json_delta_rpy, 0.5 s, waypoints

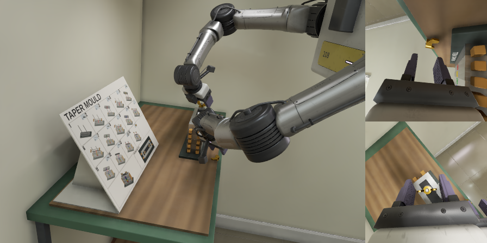R 400 -336 183, -46 -54 -71, -76 64 0, 55. L 340 -170 62, -41 -49 -77, 77 -64 0, 38. Base. Camera 532 766 542, -5 -92 -38, -100 2 8

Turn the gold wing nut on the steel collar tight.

{"right": {"position": {"x": 0.1, "y": -0.3, "z": 0.2}, "rotation": {"roll": 0.0, "pitch": 0.0, "yaw": -0.2}, "grip": 0.32}, "left": {"position": {"x": 0.1, "y": 0.1, "z": 0.0}}, "base": {"forward": 0.0, "left": 0.1, "turn_left": 0.0}}
